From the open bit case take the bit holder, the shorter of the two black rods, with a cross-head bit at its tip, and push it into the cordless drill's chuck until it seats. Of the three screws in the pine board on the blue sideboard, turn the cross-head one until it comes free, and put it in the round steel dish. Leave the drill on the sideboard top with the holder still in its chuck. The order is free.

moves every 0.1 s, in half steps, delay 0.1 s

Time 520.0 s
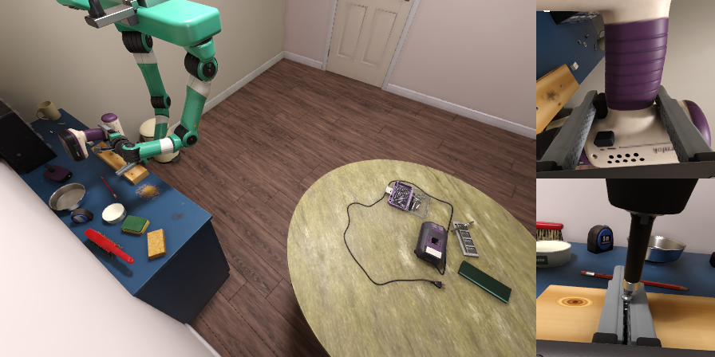C552 R315733443440501420420500560003e357696540 L319680458423512562511406532065e410686458

hold
hold
hold
hold
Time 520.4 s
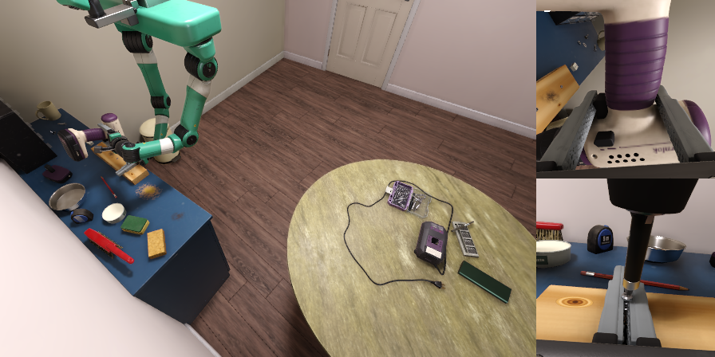C552 R315733443440501420420500560002e357696540 L319680458423512562511406532065e410686459

hold
hold
hold
hold
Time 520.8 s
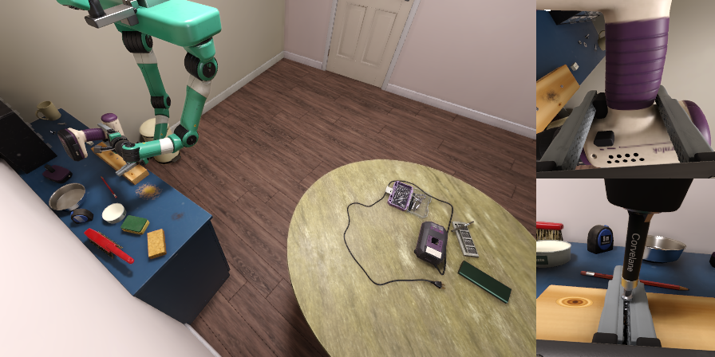C552 R315733443440501420420500560003e357696540 L319680458423512563511406531065e410686458

hold
hold
hold
hold
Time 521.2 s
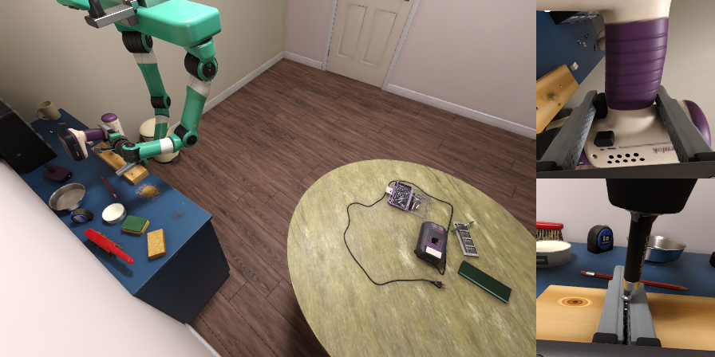C552 R315733443439501420420500561003e357696540 L319680458423512562511406531065e410686458

hold
hold
hold
hold
